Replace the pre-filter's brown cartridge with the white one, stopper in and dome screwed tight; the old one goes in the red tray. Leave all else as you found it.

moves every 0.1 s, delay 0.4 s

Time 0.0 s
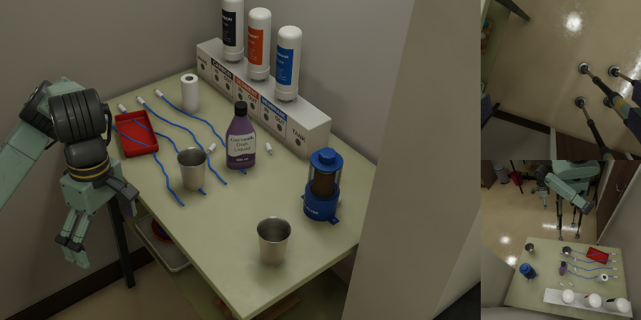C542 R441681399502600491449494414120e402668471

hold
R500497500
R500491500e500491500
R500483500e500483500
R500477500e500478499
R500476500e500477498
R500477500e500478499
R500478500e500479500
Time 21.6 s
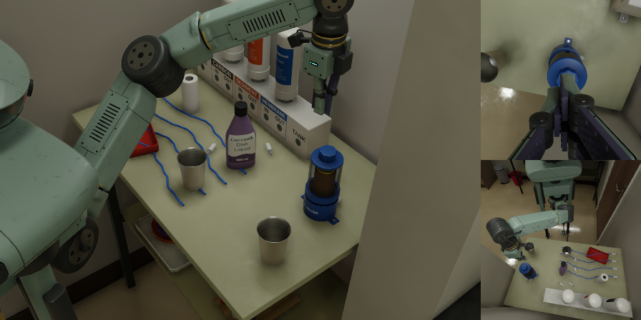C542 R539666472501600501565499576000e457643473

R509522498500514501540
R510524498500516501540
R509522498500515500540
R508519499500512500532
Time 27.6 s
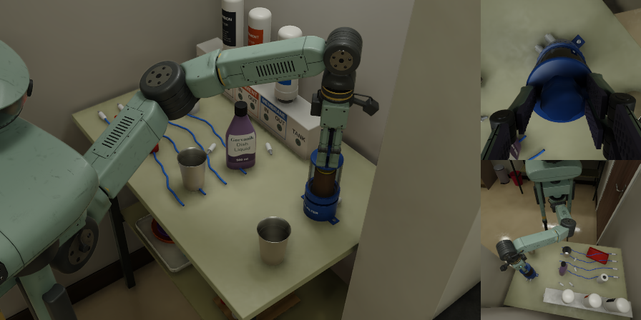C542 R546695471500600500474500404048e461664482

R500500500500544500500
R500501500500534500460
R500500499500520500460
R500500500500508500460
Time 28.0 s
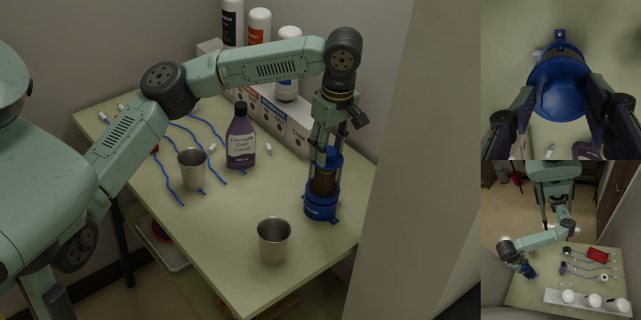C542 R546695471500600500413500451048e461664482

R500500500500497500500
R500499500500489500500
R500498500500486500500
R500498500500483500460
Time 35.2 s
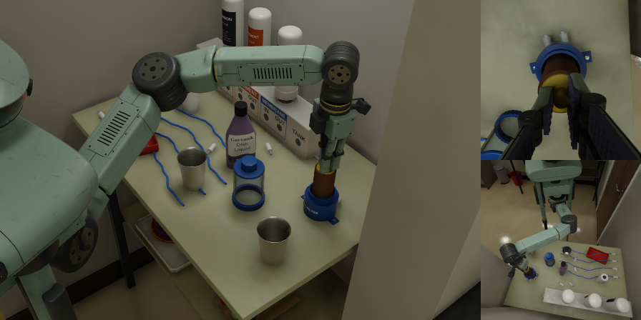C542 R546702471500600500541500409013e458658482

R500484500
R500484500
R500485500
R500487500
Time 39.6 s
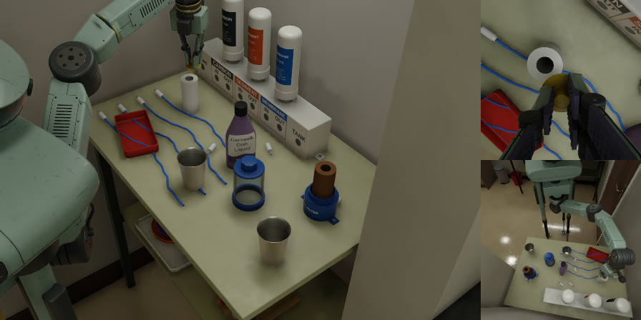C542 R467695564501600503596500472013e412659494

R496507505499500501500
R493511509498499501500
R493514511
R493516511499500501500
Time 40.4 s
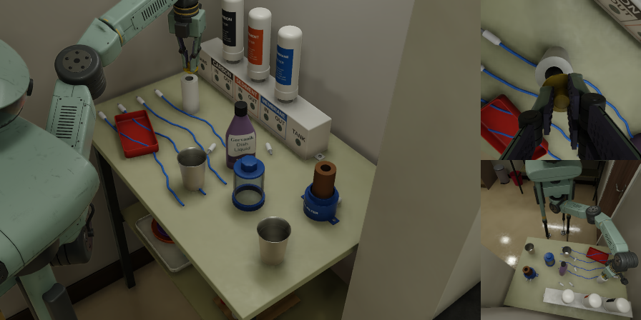C542 R464700568500600501596500472013e414662495

R500514500
R500516500
R500518501
R500519501
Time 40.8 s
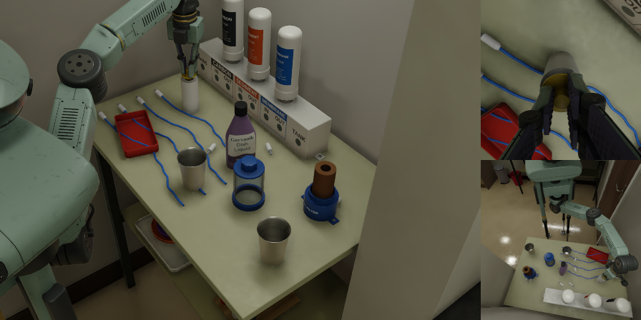C542 R463706569500600500596500472013e414665496

R500522501
hold
hold
R500517501
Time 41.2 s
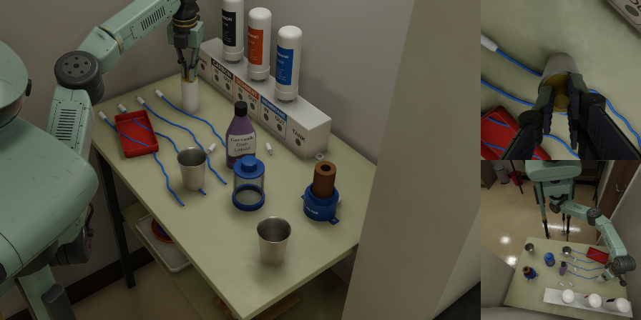C542 R463709569500600501596500472013e412667497

R500512501
R500507501
R500503501499500501518
R500502501
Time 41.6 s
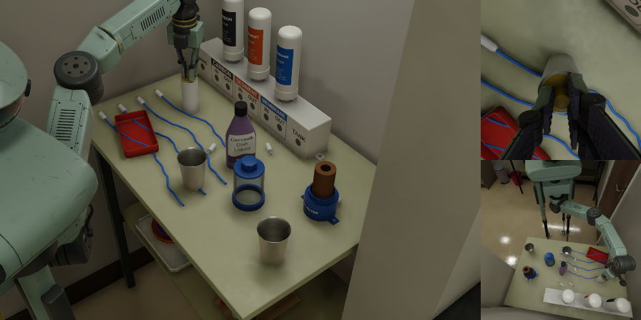C542 R463709569500600501596500472013e412667497

hold
hold
hold
hold
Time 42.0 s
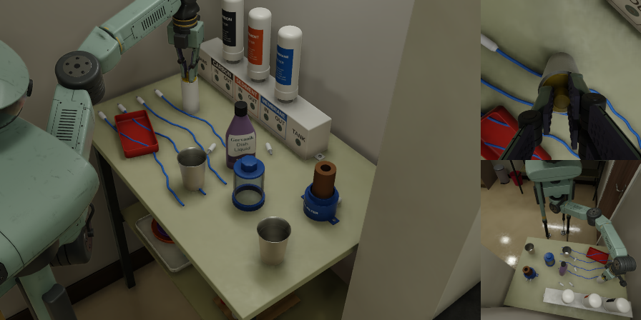C542 R463709569500600500596500472015e412667497

hold
hold
R500495500
R502487498500501500540
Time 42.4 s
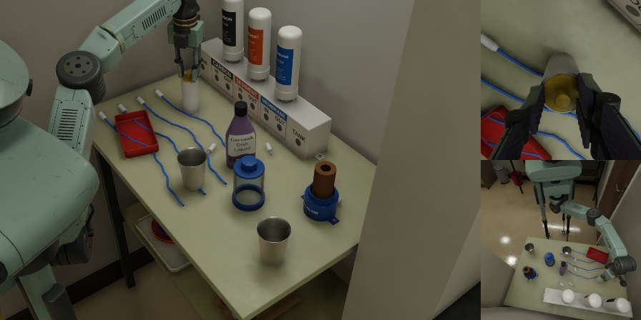C542 R463709569500600500596500472031e413667497

R511480490503503499540
R520478480505506498540
R528480471507508497537
R533482466508509497500
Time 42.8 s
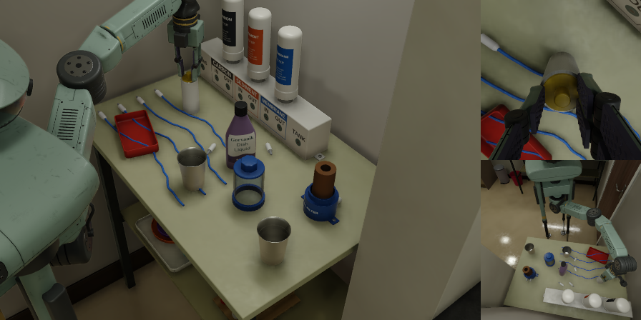C542 R463707569499600500596500472031e413666497

R536482464509509496500
R536482464508509496500
R536484463508509495500e494500499
R536486463508510495500e497506502
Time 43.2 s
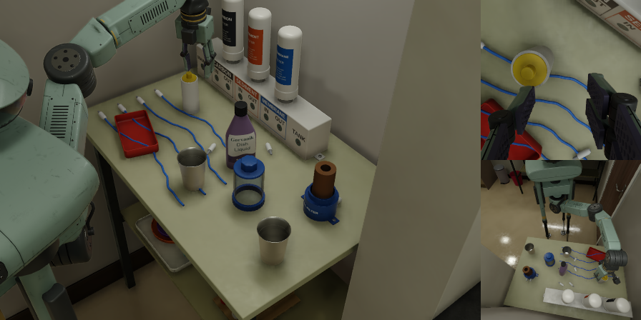C542 R472699560503600508593500464054e409661494

R535488462508510495500e500511505
R533489462507509495500e502507503
R533491461507509494500e502502501
R533493460507510494500e504499500
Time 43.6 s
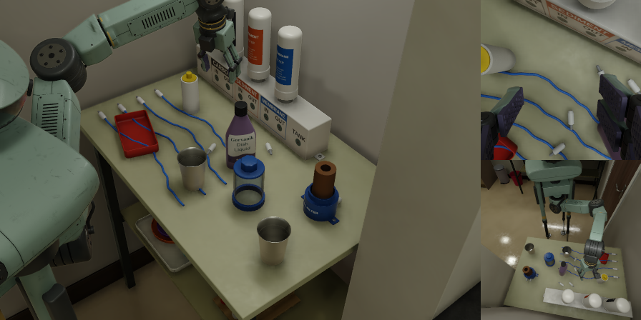C542 R487691544511597521587501451072e404656492

R533495459507510494500e508510505
R532498458506509494500e511512506
R531500457506509493500e510507504
R530500457506509493500
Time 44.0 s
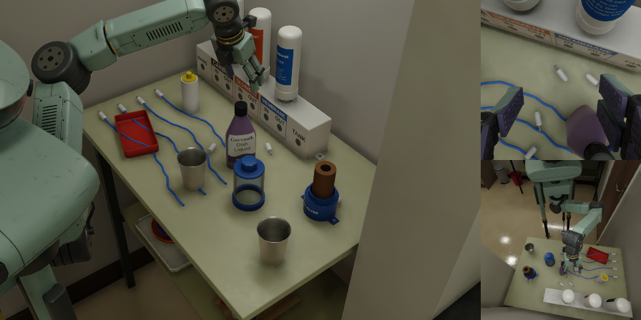C542 R502687528522593530580501440072e404659493

R530500457506510493500
R531502456506510493500
R528505457506509492500
R525508457505510492500
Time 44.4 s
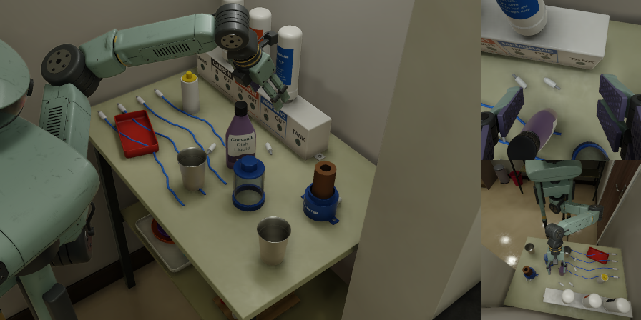C542 R516686510534587535571501430072e409661494

R521514459505510492500
R517521460505510492500
R512528462504509492500
R508532465504509492500
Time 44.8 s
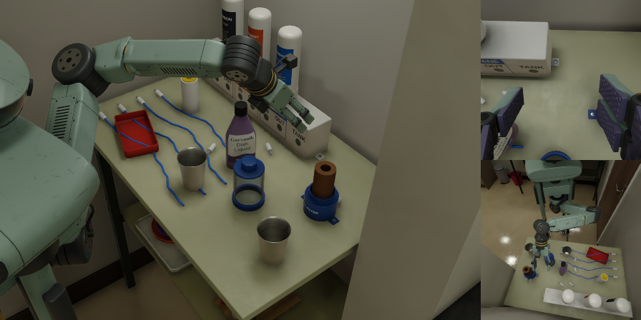C542 R528687491548579538561501420072e414661495

R509534473503508493500
R513532483502506495500
R518529496501504497500
R520525505
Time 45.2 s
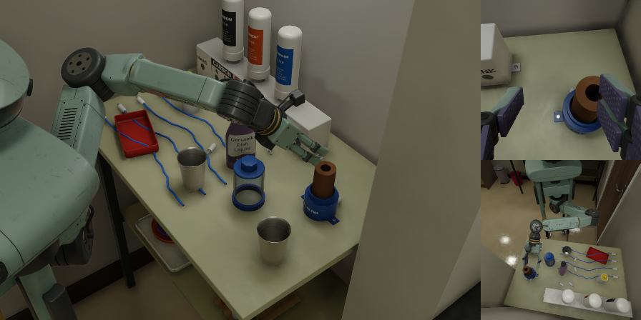C542 R535697474562570535549501413072e418664496

R519520508
R516515508500500500460
R511509505500500500460
R507506504500500500460
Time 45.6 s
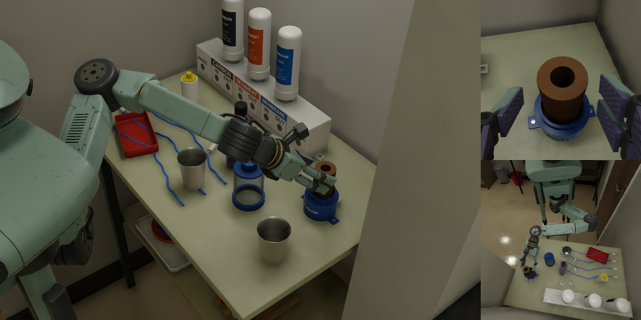C542 R541710469569565533542500409072e422672498

R503503502500500500460
R501501501500500500460
R500500500500500500460
R499500501500500500490
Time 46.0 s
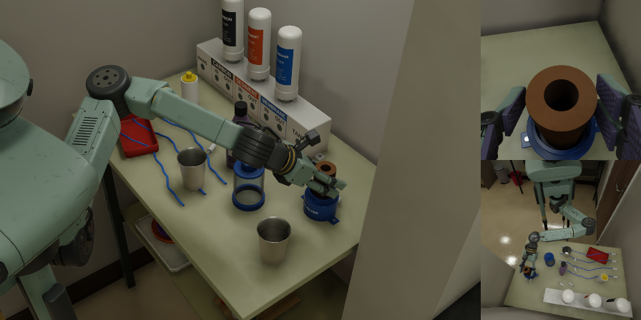C542 R547716472569565532542500409062e427677498

R499500501500500500490
R500500500500500500490
hold
hold
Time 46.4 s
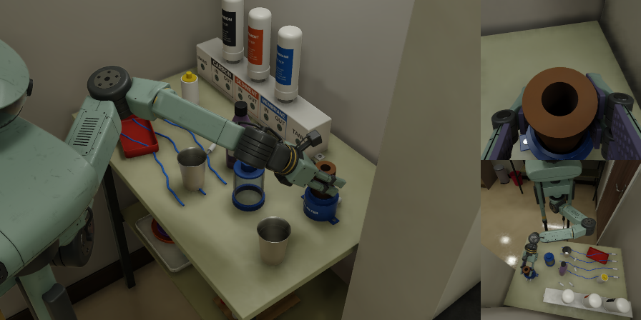C542 R548716472569565532542500409046e428677498

R500497501
R500494501
R499486500
R498479500
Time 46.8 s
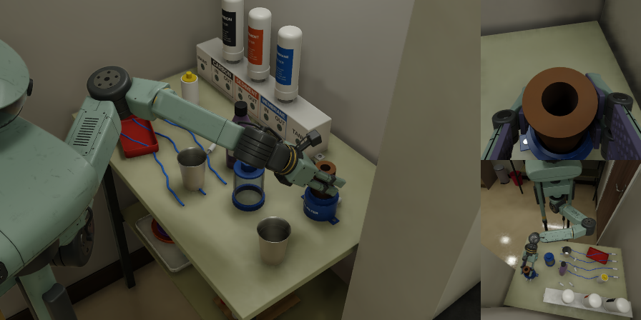C542 R548716472569565532542500409045e428677498

R494471501501498500500
R487466502500497500500
R475467504500494500500
R462470506500492500500
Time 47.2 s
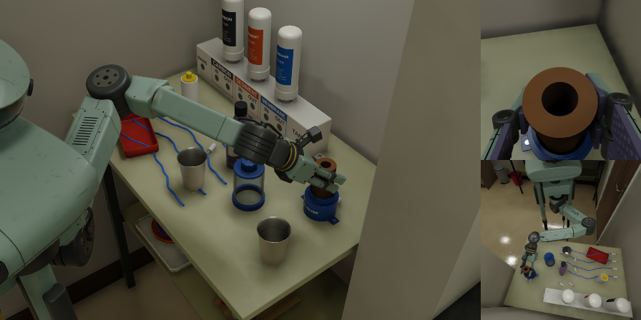C542 R548713472569565532542500409045e427676498

R454472507500490500500
R453474508500489501500
R452475510500488501500
R452477511500489501500
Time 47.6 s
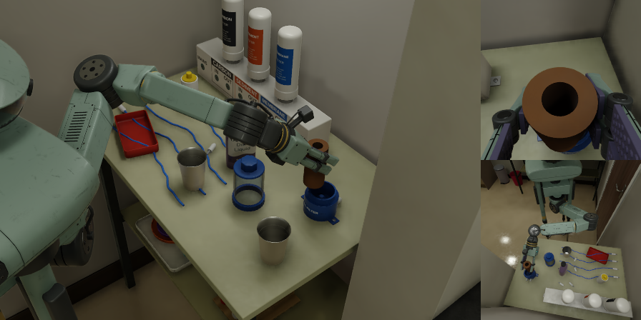C542 R540699473567564537548500412045e423669497

R454483514500489500500
R454487517500489500500
R455492520500488500500
R456497523500488501500
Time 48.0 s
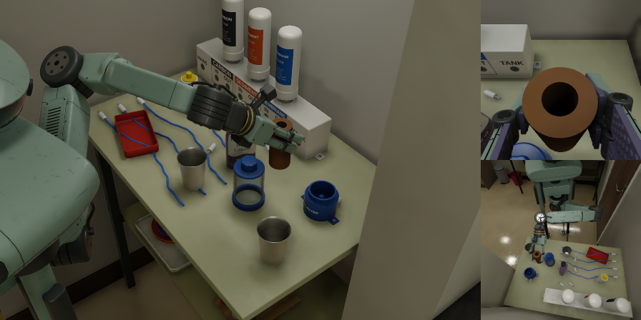C542 R520688477561564546561500420045e408663495

R457503526500489501500
R457507529500489500500
R458512532500489500500
R458515534500489500500
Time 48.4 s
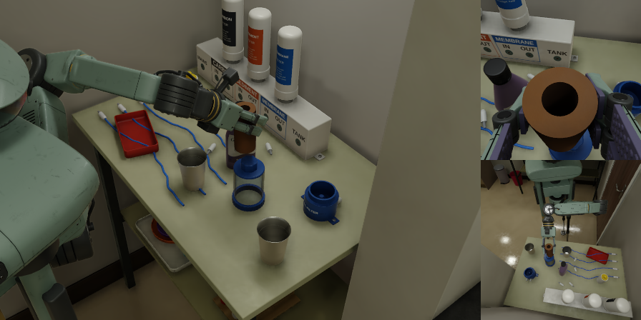C542 R500683484553564556572500431045e391662492

R459517535500488500500
R459518535500488501500
R459518535500489501500
R460517534500489500500
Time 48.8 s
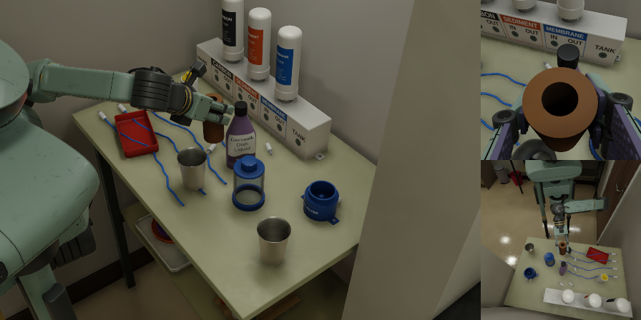C542 R482687496544564563582500443045e375668487

R460517535500489500500
R460517535500489500500
R460517534500489500500
R460517534500489500500
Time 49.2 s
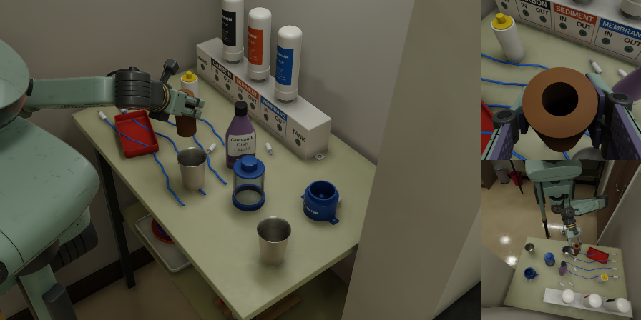C542 R465694511532564569590500457045e360677480

R459518535500489500500
R459518535501489500500
R462516532501490501500
R467514528500491501500
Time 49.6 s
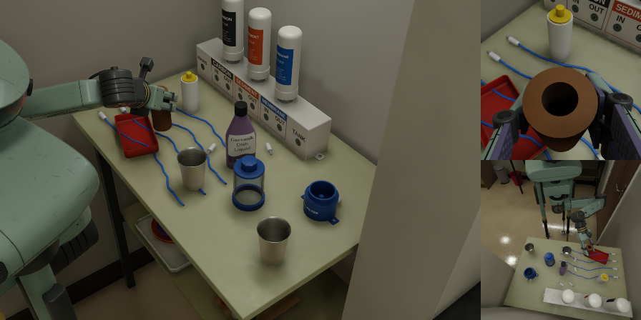C542 R447701526521564573596500472045e349685472

R475510521500493500500
R485506513500496500500
R493503505500498500500
R498501502
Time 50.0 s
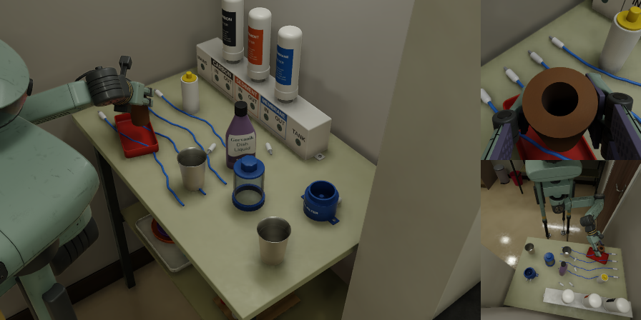C542 R431709540509564576599501487045e343692465

hold
hold
hold
hold
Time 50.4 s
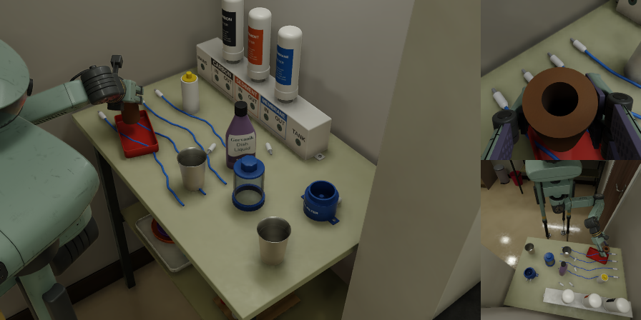C542 R425711545505564576600500493045e341694463

R500503500
R500508500
R500515500
R501519500
